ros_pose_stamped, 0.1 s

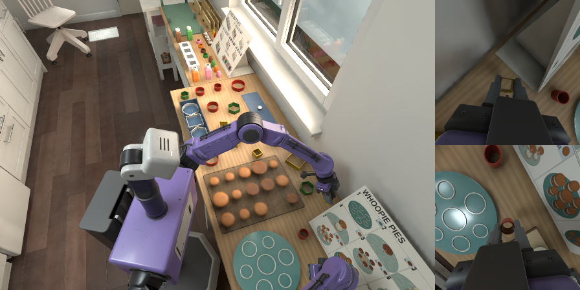R 611 -39 941, 0 18 -98, 100 7 1, 29. L 693 272 941, 44 -23 -87, -47 -88 0, 29. Base. Camera 288 -261 1928, -10 59 -80, 98 17 0
right_pose: {position: {x: 0.6112, y: -0.0393, z: 0.9409}, orientation: {x: -0.678, y: -0.729, z: -0.065, w: 0.063}}
right_gripper: {position: 0.0291}
left_pose: {position: {x: 0.6929, y: 0.2719, z: 0.9412}, orientation: {x: 0.938, y: -0.233, z: 0.249, w: 0.062}}
left_gripper: {position: 0.0287}
base: {forward: 0.0000, left: 0.0000, turn_left: 0.000}

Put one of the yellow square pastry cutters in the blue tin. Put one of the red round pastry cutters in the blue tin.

right_pose: {position: {x: 0.5543, y: -0.0036, z: 0.9527}, orientation: {x: -0.694, y: -0.714, z: -0.063, w: 0.064}}
right_gripper: {position: 0.0164}
left_pose: {position: {x: 0.6398, y: 0.2380, z: 0.9570}, orientation: {x: 0.914, y: -0.314, z: 0.243, w: 0.084}}
left_gripper: {position: 0.0168}
